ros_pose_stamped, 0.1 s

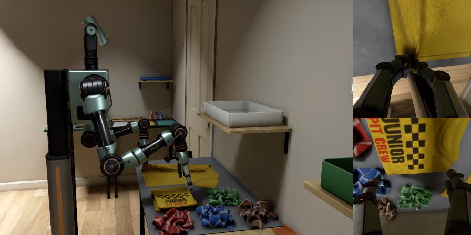R 466 -268 875, 17 1 -99, -1 100 1, 126, tips 0 -75 146, 12 74 147, -12 74 147. L 325 167 815, 0 -22 -97, -3 -97 22, 0, tips 0 7 146, 12 -5 148, -12 -6 147. Base. Camera 141 -1585 1413, 20 96 -18, 98 -21 1
right_pose: {position: {x: 0.4656, y: -0.2683, z: 0.8745}, orientation: {x: -0.004, y: 0.996, z: 0.005, w: 0.086}}
right_gripper: {position: 0.1261}
right_thumb: {thumb_x: 0.0000, thumb_y: -0.0749, thumb_z: 0.1456}
right_index: {index_x: 0.0115, index_y: 0.0736, index_z: 0.1467}
right_middle: {middle_x: -0.0115, middle_y: 0.0736, middle_z: 0.1467}
left_pose: {position: {x: 0.3254, y: 0.1668, z: 0.8146}, orientation: {x: 0.994, y: -0.016, z: 0.004, w: 0.112}}
left_gripper: {position: 0.0000}
left_thumb: {thumb_x: 0.0000, thumb_y: 0.0069, thumb_z: 0.1465}
left_index: {index_x: 0.0115, index_y: -0.0046, index_z: 0.1476}
left_middle: {middle_x: -0.0115, middle_y: -0.0058, middle_z: 0.1473}
base: {forward: 0.0000, left: 0.0000, turn_left: 0.000}

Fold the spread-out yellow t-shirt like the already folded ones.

right_pose: {position: {x: 0.4655, y: -0.2684, z: 0.8746}, orientation: {x: -0.004, y: 0.996, z: 0.005, w: 0.086}}
left_pose: {position: {x: 0.3263, y: 0.1666, z: 0.8098}, orientation: {x: 0.994, y: -0.012, z: 0.006, w: 0.109}}
left_thumb: {thumb_x: 0.0000, thumb_y: -0.0210, thumb_z: 0.1296}
left_index: {index_x: 0.0115, index_y: 0.0191, index_z: 0.1347}
left_middle: {middle_x: -0.0115, middle_y: 0.0147, middle_z: 0.1360}
base: {forward: 0.0001, left: 0.0000, turn_left: 0.000}
